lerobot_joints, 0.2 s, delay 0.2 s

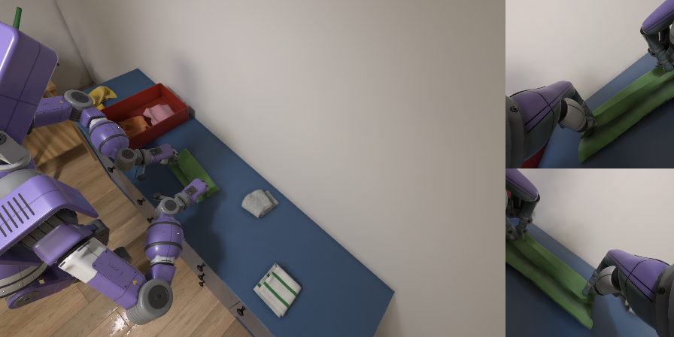R joints 39 65 -44 125 -11 -46 77, 501 -239 37, 47 3 -88, 88 7 47, 0, tips 6 50 123, 19 37 120, 6 47 63, -10 43 56. L joints 89 22 -100 111 -8 -80 95, 513 -54 37, 46 -10 -88, -86 17 -47, 0, tips 18 -41 125, 17 -51 126, 6 -45 63, -10 -43 56. Torso joints 419. Base. Camera 180 -614 1000, 49 26 -83, 67 -73 16
{"right_j1.pos": 39.3, "right_j2.pos": 65.3, "right_j3.pos": -44.1, "right_j4.pos": 124.7, "right_j5.pos": -11.1, "right_j6.pos": -46.5, "right_j7.pos": 77.2, "right_grip.pos": 0, "right_thumb_x.pos": 6.5, "right_thumb_y.pos": 49.8, "right_thumb_z.pos": 122.6, "right_index_x.pos": 19.2, "right_index_y.pos": 37.0, "right_index_z.pos": 119.8, "right_middle_x.pos": 6.4, "right_middle_y.pos": 47.2, "right_middle_z.pos": 63.4, "right_ring_x.pos": -10.0, "right_ring_y.pos": 42.7, "right_ring_z.pos": 55.9, "left_j1.pos": 89.3, "left_j2.pos": 21.7, "left_j3.pos": -100.1, "left_j4.pos": 111.1, "left_j5.pos": -8.0, "left_j6.pos": -79.7, "left_j7.pos": 94.9, "left_grip.pos": 0, "left_thumb_x.pos": 18.2, "left_thumb_y.pos": -41.1, "left_thumb_z.pos": 124.9, "left_index_x.pos": 16.6, "left_index_y.pos": -51.0, "left_index_z.pos": 125.5, "left_middle_x.pos": 6.4, "left_middle_y.pos": -44.9, "left_middle_z.pos": 63.0, "left_ring_x.pos": -10.3, "left_ring_y.pos": -42.7, "left_ring_z.pos": 56.2, "t1.pos": 419.3, "forward.pos": 0.0, "left.pos": 0.0, "turn_left.pos": 0.0}

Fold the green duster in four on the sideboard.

{"right_j1.pos": 37.9, "right_j2.pos": 66.0, "right_j3.pos": -45.4, "right_j4.pos": 125.1, "right_j5.pos": -14.4, "right_j6.pos": -46.6, "right_j7.pos": 80.0, "right_grip.pos": 0, "right_thumb_x.pos": 16.7, "right_thumb_y.pos": 69.4, "right_thumb_z.pos": 115.1, "right_index_x.pos": 21.3, "right_index_y.pos": 28.1, "right_index_z.pos": 114.9, "right_middle_x.pos": 6.5, "right_middle_y.pos": 44.8, "right_middle_z.pos": 63.0, "right_ring_x.pos": -10.0, "right_ring_y.pos": 42.2, "right_ring_z.pos": 56.0, "left_j1.pos": 87.9, "left_j2.pos": 21.7, "left_j3.pos": -101.0, "left_j4.pos": 111.5, "left_j5.pos": -9.8, "left_j6.pos": -80.6, "left_j7.pos": 95.6, "left_grip.pos": 0, "left_thumb_x.pos": 17.3, "left_thumb_y.pos": -63.6, "left_thumb_z.pos": 115.1, "left_index_x.pos": 20.7, "left_index_y.pos": -27.9, "left_index_z.pos": 115.0, "left_middle_x.pos": 6.4, "left_middle_y.pos": -44.2, "left_middle_z.pos": 63.7, "left_ring_x.pos": -10.2, "left_ring_y.pos": -42.7, "left_ring_z.pos": 56.1, "t1.pos": 419.6, "forward.pos": 0.2, "left.pos": 0.0, "turn_left.pos": 0.0}
